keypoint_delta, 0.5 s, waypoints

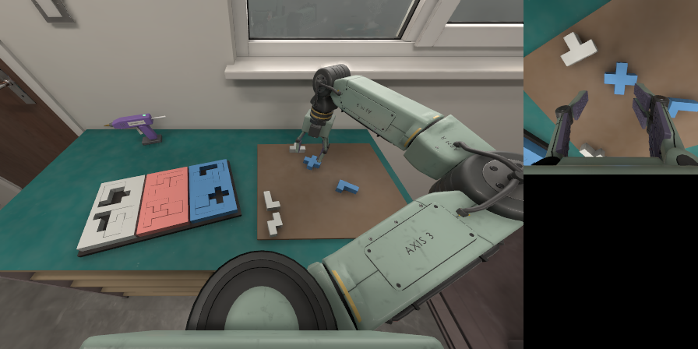R 174 435 470, -1 100 0, 90 1 -44, 73. Base. Head 0 50. Camera 516, 0 77 64, 100 0 0

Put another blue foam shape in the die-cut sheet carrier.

R524510504504501506499501497 B500500500 E501500
